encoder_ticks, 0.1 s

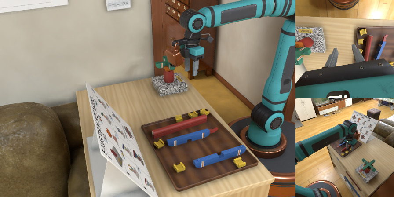R joints -2 -11 102 0 88 -11, 546 13 186, 0 -1 -100, -22 98 -1, 44. Camera 1067 1052 764, -24 -82 -53, -95 32 -6
2029,1927,3213,2043,3050,1926,44

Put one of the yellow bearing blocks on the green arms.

1937,1917,3269,2049,3005,1949,44
